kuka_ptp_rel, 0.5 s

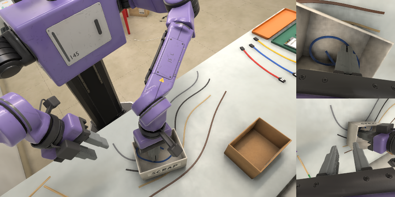R joints 144 68 43 125 93 69 -139, 453 -200 156, 23 36 -90, 18 90 40, 33. L joints 98 4 72 75 -56 -75 -108, 529 -89 34, 9 -18 -98, -29 -94 15, 2. Torso joints 666. Camera 711 -197 591, -50 35 -79, 69 71 -12

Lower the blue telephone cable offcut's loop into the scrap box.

L: PTP_REL {A1 -0.01, A2 -0.01, A3 -0.05, A4 0.06, A5 0.00, A6 0.05, A7 0.04}
L: GRIP(33.6)
